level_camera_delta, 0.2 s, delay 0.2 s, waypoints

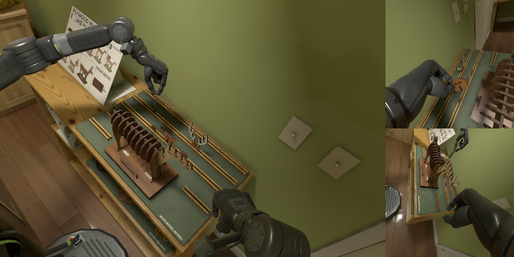R 137 547 187, 0 100 0, -20 0 98, 5, tips 15 32 125, 16 61 125, 6 44 74, -10 41 66, -21 39 60. L -50 572 634, 4 96 -28, -100 1 -10, 0, tips 15 -39 124, 16 -56 126, 7 -45 64, -10 -42 57, -22 -42 52. Base. Camera 1703, 11 76 64, 99 -14 0

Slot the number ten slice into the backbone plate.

R500500500500500500499t500500499i499499500m500500499l499500499 L522455420499534499500t501494498i501507498m500500501r501501500l500500500 B500500500
